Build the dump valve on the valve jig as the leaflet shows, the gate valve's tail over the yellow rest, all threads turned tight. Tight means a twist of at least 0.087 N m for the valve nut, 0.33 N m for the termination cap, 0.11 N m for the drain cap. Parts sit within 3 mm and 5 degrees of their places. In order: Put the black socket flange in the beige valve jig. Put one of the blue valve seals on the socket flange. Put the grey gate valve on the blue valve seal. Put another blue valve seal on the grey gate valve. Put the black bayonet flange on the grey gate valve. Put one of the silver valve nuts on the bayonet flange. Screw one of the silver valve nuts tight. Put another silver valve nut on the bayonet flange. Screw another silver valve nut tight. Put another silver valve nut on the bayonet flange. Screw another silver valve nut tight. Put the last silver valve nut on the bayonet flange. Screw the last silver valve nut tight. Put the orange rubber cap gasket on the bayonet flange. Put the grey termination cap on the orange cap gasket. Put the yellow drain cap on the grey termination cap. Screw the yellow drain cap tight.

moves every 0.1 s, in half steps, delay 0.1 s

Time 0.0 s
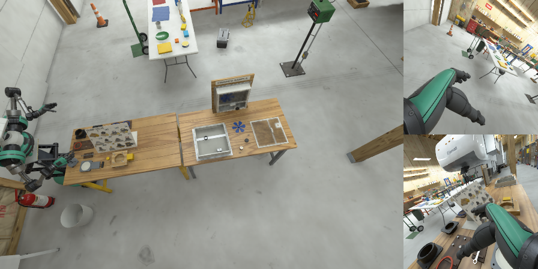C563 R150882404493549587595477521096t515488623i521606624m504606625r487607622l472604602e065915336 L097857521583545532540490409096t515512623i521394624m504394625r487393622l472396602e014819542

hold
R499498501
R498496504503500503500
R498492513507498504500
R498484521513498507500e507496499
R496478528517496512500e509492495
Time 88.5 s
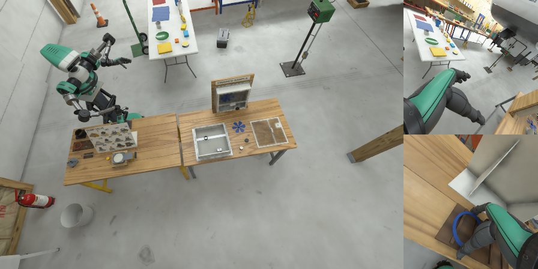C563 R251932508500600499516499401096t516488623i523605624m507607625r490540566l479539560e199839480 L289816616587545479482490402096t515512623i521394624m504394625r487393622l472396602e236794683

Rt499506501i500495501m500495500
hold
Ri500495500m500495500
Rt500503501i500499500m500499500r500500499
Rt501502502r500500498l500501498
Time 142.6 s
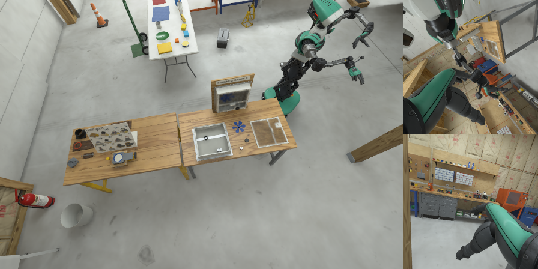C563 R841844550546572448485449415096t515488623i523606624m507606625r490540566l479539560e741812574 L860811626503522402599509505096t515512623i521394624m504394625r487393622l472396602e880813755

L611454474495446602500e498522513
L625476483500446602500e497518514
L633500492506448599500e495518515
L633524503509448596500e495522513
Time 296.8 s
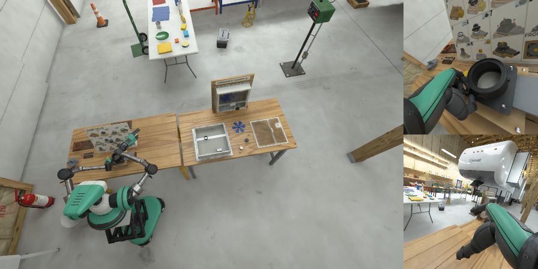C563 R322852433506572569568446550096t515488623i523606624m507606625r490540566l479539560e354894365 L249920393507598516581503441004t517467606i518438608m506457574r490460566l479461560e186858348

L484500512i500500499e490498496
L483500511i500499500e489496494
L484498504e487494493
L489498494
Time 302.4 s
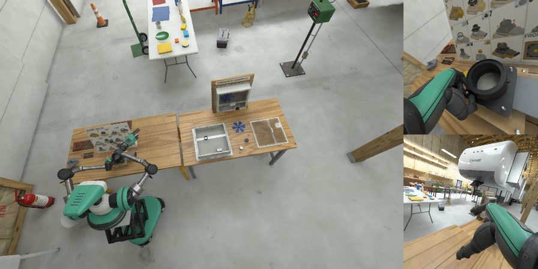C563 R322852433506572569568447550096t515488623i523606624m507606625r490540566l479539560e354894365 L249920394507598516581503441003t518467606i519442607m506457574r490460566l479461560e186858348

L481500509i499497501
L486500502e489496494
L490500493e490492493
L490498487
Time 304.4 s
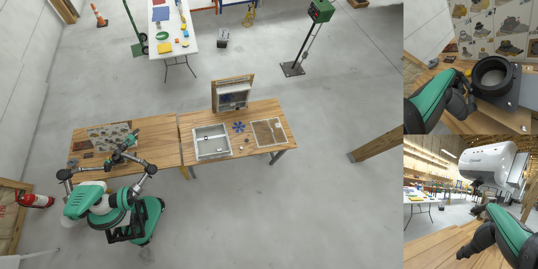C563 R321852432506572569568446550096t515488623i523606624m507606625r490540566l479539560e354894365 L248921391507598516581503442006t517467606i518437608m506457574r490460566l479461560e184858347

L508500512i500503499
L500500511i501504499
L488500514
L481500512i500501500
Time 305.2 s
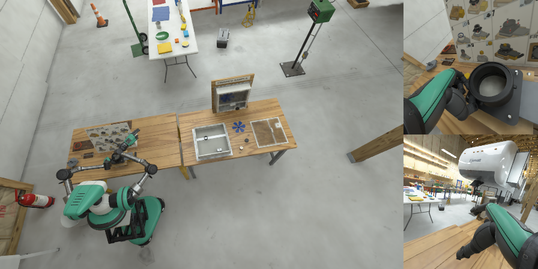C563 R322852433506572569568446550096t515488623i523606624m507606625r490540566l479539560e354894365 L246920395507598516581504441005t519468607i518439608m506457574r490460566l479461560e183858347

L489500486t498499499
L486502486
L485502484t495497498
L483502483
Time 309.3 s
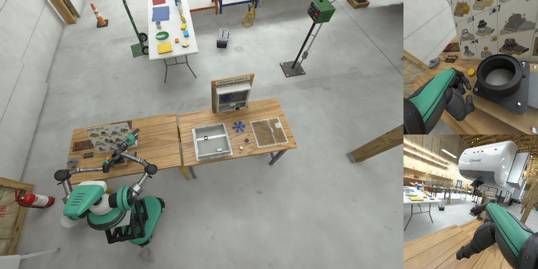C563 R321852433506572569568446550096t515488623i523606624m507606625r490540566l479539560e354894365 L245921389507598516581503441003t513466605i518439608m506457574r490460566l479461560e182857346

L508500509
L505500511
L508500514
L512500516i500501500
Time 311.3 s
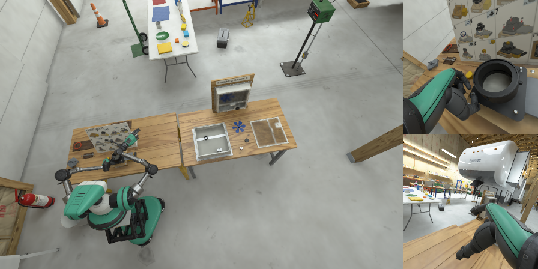C563 R322852432506572569568447550096t515488623i523606624m507606625r490540566l479539560e354894365 L244921391507598516581504441006t518469608i518439608m506457574r490460566l479461560e180857345

L512500486t499498499
L520500486t501500500
L519500491
L513498499t502501501
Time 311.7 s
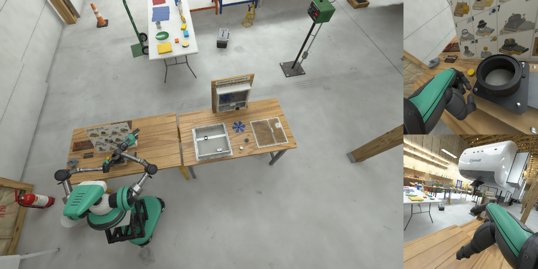C563 R321852433506572569568446550096t515488623i523606624m507606625r490540566l479539560e354894365 L245921389507598516581503441003t516466606i518439608m506457574r490460566l479461560e182857346

L508498509
L507500513
L507500513
Li500501499
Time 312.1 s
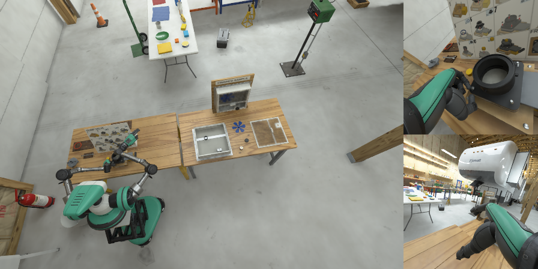C563 R321852432506572569568446550096t515488623i523606624m507606625r490540566l479539560e354894365 L247921389507598516581503442005t517467607i518438609m506457574r490460566l479461560e184858347

Li500502499
hold
Li501503499
hold
Li501504498
L507500502
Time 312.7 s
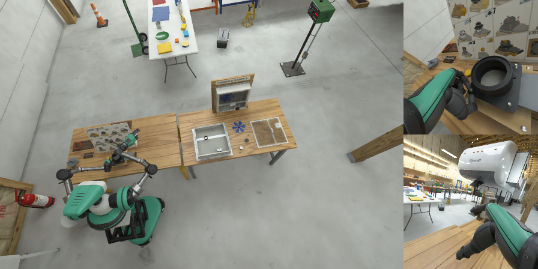C563 R321852433506572569568446550096t515488623i523606624m507606625r490540566l479539560e354894365 L247921391507598516581503442005t518467607i518437608m506457574r490460566l479461560e184858347

L510500504
L511500509i500505498
L511502512
L505500511
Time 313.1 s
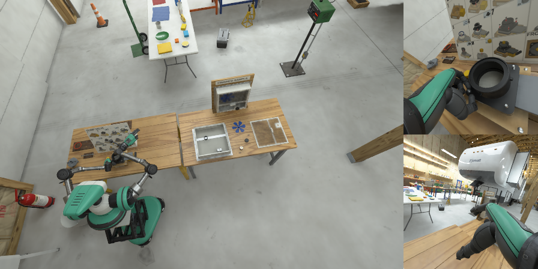C563 R321852433506572569568446550096t515488623i523606624m507606625r490540566l479539560e354894365 L249921393507598516581503442005t518467607i518437608m506457574r490460566l479461560e186858348

L494500511i501505498
L484500512i500500501
L481500512i500498502
L483500505
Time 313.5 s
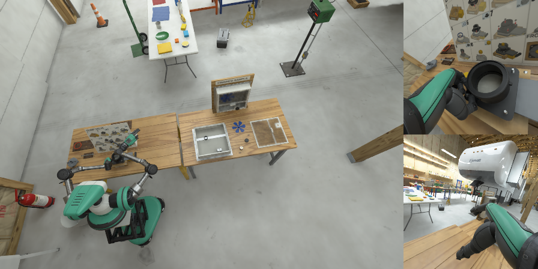C563 R321852432506572569568446550096t515488623i523606624m507606625r490540566l479539560e354894365 L247921395507598516581503441003t518467607i518441607m506457574r490460566l479461560e184859347

L489500497e489496494
L490500490e490492493
L490500487t498500499
L490502487t497500499
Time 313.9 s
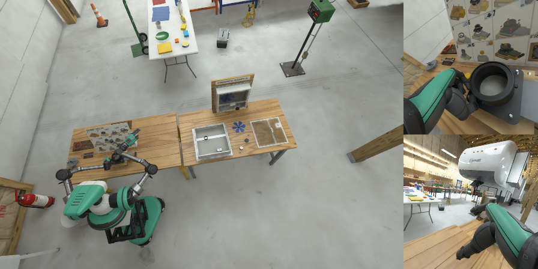C563 R322852433506572569568447550096t515488623i523606624m507606625r490540566l479539560e354894365 L245921395508598516581503441004t521468607i519440608m506457574r490460566l479461560e183858347

Lt495499499
Lt493499499i499499500
hold
Lt492499499
Lt491499499
Lt490498498
L489502488t489498498
L486502483t488498498
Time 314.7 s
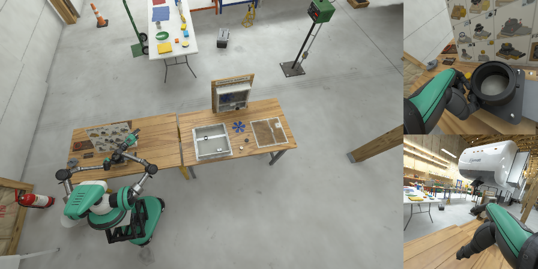C563 R322852433506572569568447550096t515488623i523606624m507606625r490540566l479539560e354894365 L245921394508598516581503442005t522468607i518439608m506457574r490460566l479461560e182858346

L482502478
L484502474t487498497
L488502470t486498497
L497502467
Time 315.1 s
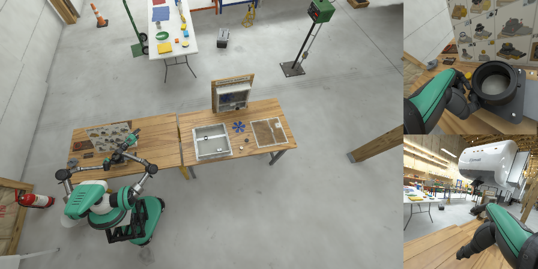C563 R322853433506572569569447550096t515488623i523606624m507606625r490540566l479539560e354894365 L245921394508598517581503442005t525468607i518439608m506457574r490460566l479461560e181857346

L502502465t483498496
L505500468t483499496
L510498490t497500500
L514500509t506502502
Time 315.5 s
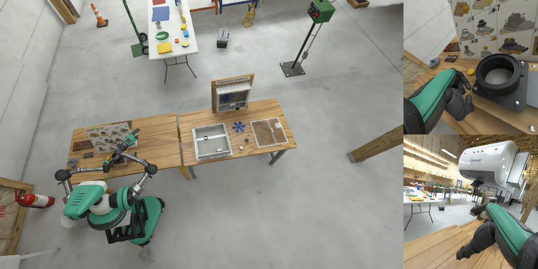C563 R321851432506572569568446550096t515488623i523606624m507606625r490540566l479539560e354894365 L245921387507598516581504442003t509465603i518439608m506457574r490460566l479461560e182857346

L512502516t508502503
L510500513t507501502
L505498509i500501499
hold
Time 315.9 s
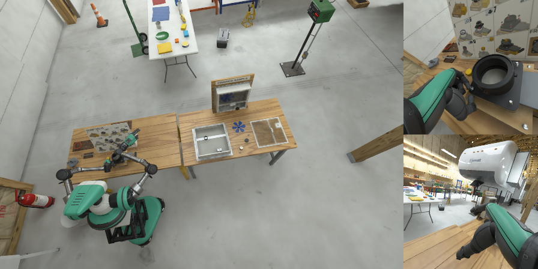C563 R321852433506572569568446550096t515488623i523606624m507606625r490540566l479539560e354894365 L247921390507598516581503442005t516467606i518438609m507457574r490460566l479461560e184858347

hold
hold
hold
hold
L506498503i500502499
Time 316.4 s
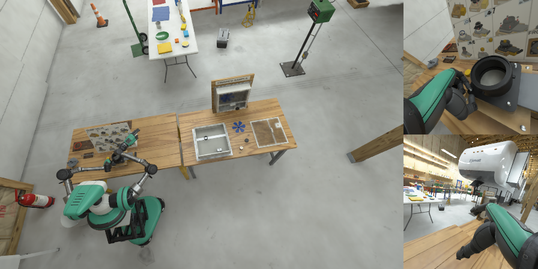C563 R321852433506572569568446550096t515488623i523606624m507606625r490540566l479539560e354894365 L248921391507598516581503441005t518467607i518437608m506457574r490460566l479461560e184858347

L510498507
L511500509i501503499
L508502512i501504499
L498500513
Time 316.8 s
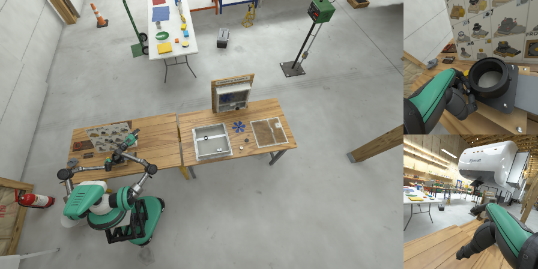C563 R321852433506572569568446550096t515488623i523606624m507606625r490540566l479539560e354894365 L249921393508598516581503441004t518467606i518438608m506457574r490460566l479461560e186858348

L488500514i500502499
L481500512i500499500
L481500509i499499500e489496494
L486500502e489496494
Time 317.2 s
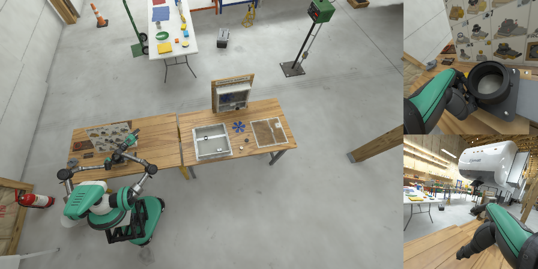C563 R321852432506572569568446550096t515488623i523606624m507606625r490540566l479539560e354894365 L247921395507598516581503441004t518467606i519440607m506457574r490460566l479461560e185859348

L490500493e489496494
L490500487e486498494
L490500487e489496494
L492502488t496500499
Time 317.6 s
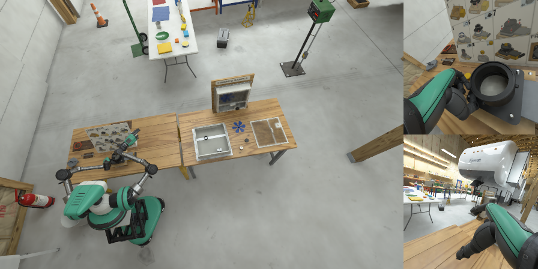C563 R322852433506572569568447550096t515488623i523606624m507606625r490540566l479539560e354894365 L245921394508598516581503441004t521467607i518439608m506457574r490460566l479461560e183858346

Lt494500499
hold
Lt492500499
Lt491500499
Lt490500499
L493500490t490499499
L489500486t489499499
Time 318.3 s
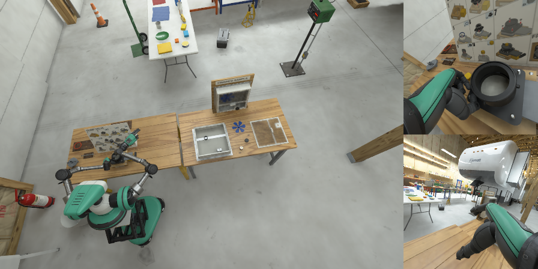C563 R322852433506572569568447550096t515488623i523606624m507606625r490540566l479539560e354894365 L245921394508598516581503442005t522468607i518439608m506457574r490460566l479461560e182857346

L486502480t488499498
L484502474t487499498
L487502471
L494502467
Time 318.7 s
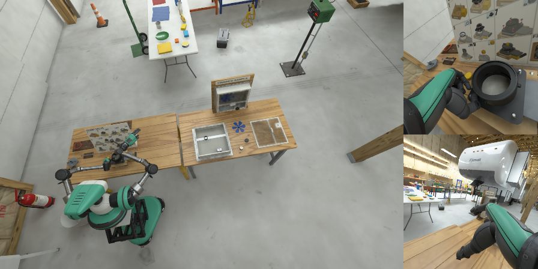C563 R322853434506572569569447550096t515488623i523606624m507606625r490540566l479539560e354894365 L245921393508598517581503442004t525467607i518439608m506457574r490460566l479461560e181857346

L502502465t484500497
L507500463t482501497
L508500465t480504497
L509496489t493502499
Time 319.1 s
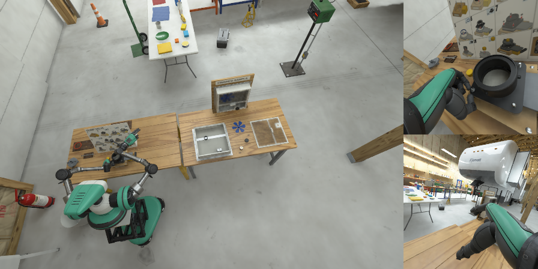C563 R321852433506572569568447550096t515488623i523606624m507606625r490540566l479539560e354894365 L246921389507599515581503442003t512466605i518439608m506457574r490460566l479461560e183857346

L511500509t506501502
L511502517t509500502
L507502513t508500502
L507498507
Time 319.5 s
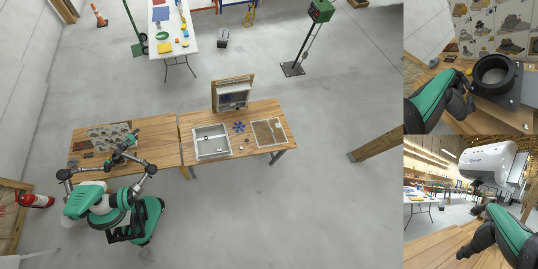C563 R321852433506572569568446550096t515488623i523606624m507606625r490540566l479539560e354894365 L247921390507599516581503442005t515467606i518437608m506457574r490460566l479461560e184858347

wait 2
Li501503499
Li501504499
hold
L507500502i500505499
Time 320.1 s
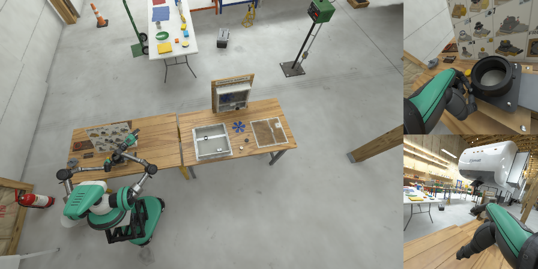C563 R321852433506572569568446550096t515488623i523606624m507606625r490540566l479539560e354894365 L248921391507598516581503442006t517467607i518437608m506457574r490460566l479461560e184858347

L511500506
L512502510
L511502512i501506498
L503502511
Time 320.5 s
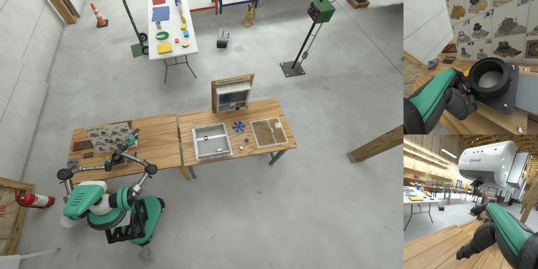C563 R321852433506572569568446550096t515488623i523606624m507606625r490540566l479539560e354894365 L249921392507598516581503442006t517467607i517437609m506457574r490460566l479461560e186858348

L491500514
L483500514i500499500
L480500511i499497501
L484500504e489496494
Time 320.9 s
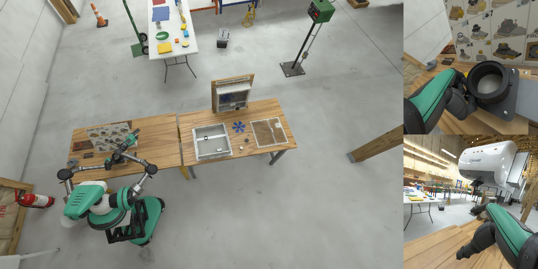C563 R321852432506572569568446550096t515488623i523606624m507606625r490540566l479539560e354894365 L247921395507598516581503441003t517467606i518441607m506457574r490460566l479461560e184859347

L489500494e490492493
L492500488
L492500486
L490500487
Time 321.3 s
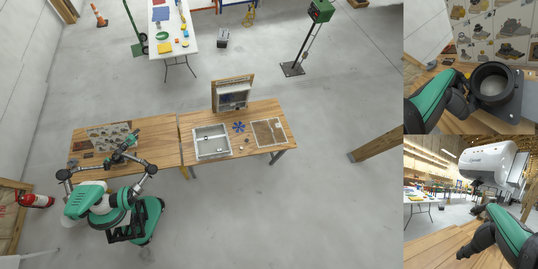C563 R322852433506572569568447550096t515488623i523606624m507606625r490540566l479539560e354895365 L245921395508598516581503441004t521467607i518439608m506457574r490460566l479461560e183858346

Lt495500500
L495500491
Lt493500499
Lt492500499
Lt491500498
Lt490499498
L490500487t489499498
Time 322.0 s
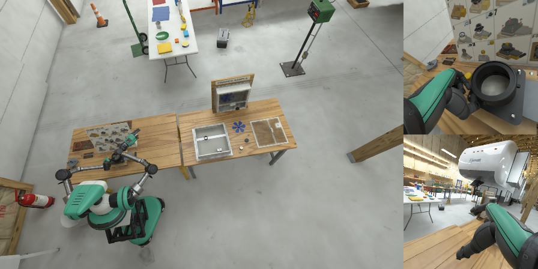C563 R322852433506572569568447550096t515488623i523606624m507606625r490540566l479539560e354894365 L245921394508598516581503442005t523468607i518439608m506457574r490460566l479461560e182857346

L488500481t488499498
L485500478
L485500473t486499498
L489500469t486499497
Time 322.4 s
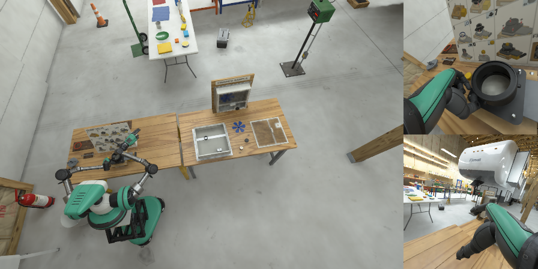C563 R322852434506572569569447550096t515488623i523606624m507606625r490540566l479539560e354894365 L245921394508598517581503442005t524468607i518439608m506457574r490460566l479461560e182857346

L498500466
L507500463t481500496
L509500463
L508498479501502499500t486501497
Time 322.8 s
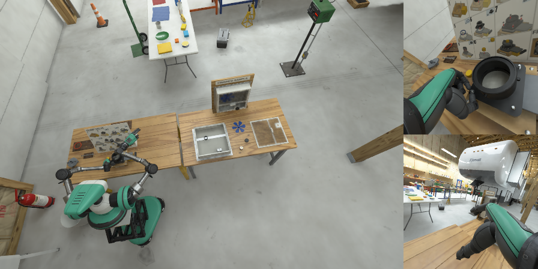C563 R321852433506572569568447550096t515488623i523606624m507606625r490540566l479539560e354894365 L246921389507599516581503442003t510466604i518439608m506457574r490460566l479461560e182857346

L511500503t504501502
L511502514t508501503
L510500516t509501503
Lt505500501
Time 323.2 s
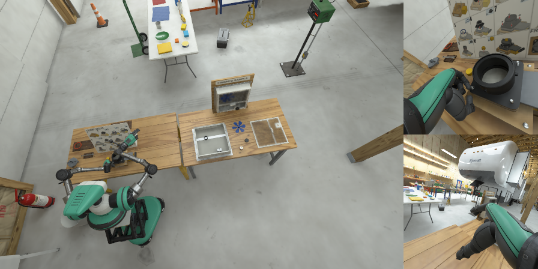C563 R321852433506572569568447550096t515488623i523606624m507606625r490540566l479539560e354894365 L247921389508598516581503442004t514467606i518438608m506457574r490460566l479461560e184858346

L503498506t503500500
L503500503i500501499
hold
hold
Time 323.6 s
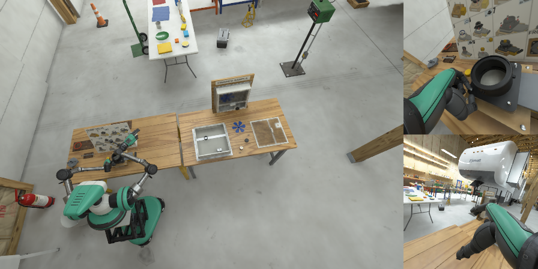C563 R321852432506572569568446550096t515488623i523606624m507606625r490540566l479539560e354894365 L248921390508598516581503442005t517467606i518438608m506457574r490460566l479461560e184858347

hold
L506500503i501503499
L510500507
L512500510i501504498
L511500512
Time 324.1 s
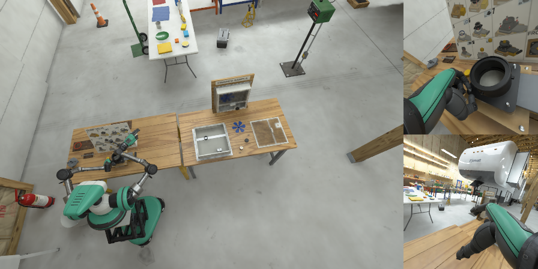C563 R321852433506572569568446550096t515488623i523606624m507606625r490540566l479539560e354894365 L248921392508598516581503442005t518467606i518437608m506457574r490460566l479461560e186858348

L501500513
L488498514
L480500514i499499501
L480500511
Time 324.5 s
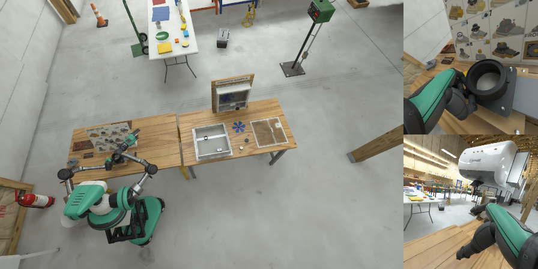C563 R322852432506572569568446550096t515488623i523606624m507606625r490540566l479539560e354894365 L249921394508598516581503441003t518467606i519441607m506457574r490460566l479461560e185858348

L484500501e490492493
L490500493i500499500e492494494
L490500487e493498496
L492500486t498500500e492502497
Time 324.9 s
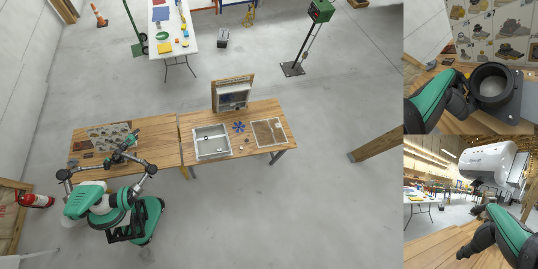C563 R322852433506572569568446550096t515488623i523606624m507606625r490540566l479539560e354894365 L246921395508598516581503441004t519467606i518439608m506457574r490460566l479461560e183858347

L493500487t496501500e493496496
Lt494501500e497496497
Lt493501500
Lt492501500
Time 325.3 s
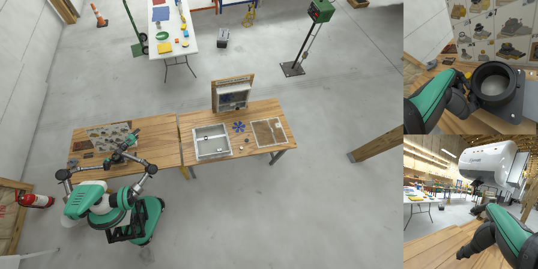C563 R322852433506572569568447550096t515488623i523606624m507606625r490540566l479539560e354894365 L245921394508598516581503442004t523467607i518439608m506457574r490460566l479461560e182857346

Lt491501499
Lt490501499
L493500490t489501499
L489500486t488500499
L486500480t488500499
L484502474t487500498
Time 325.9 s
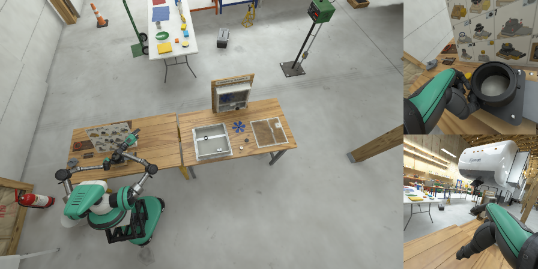C563 R322852433506572569568447550096t515488623i523606624m507606625r490540566l479539560e354894365 L245921394508598517581503442004t523467607i518439608m506457574r490460566l479461560e182857346

L487502471t486500497
L494502467t484500497
L502502465
L508500462t481502497
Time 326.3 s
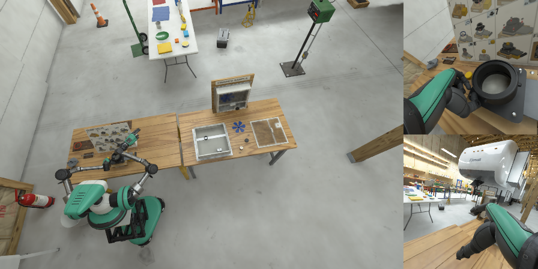C563 R322853434506572569568447550096t515488623i523606624m507606625r490540566l479539560e354894365 L245921393508598517582503442002t526465607i518439608m506457574r490460566l479461560e181857346

L511498462
L508496479t487505498
L510500504t505500501i500502499m500500499l500499499
L509504519t509502502i500500501m500500501l500499500
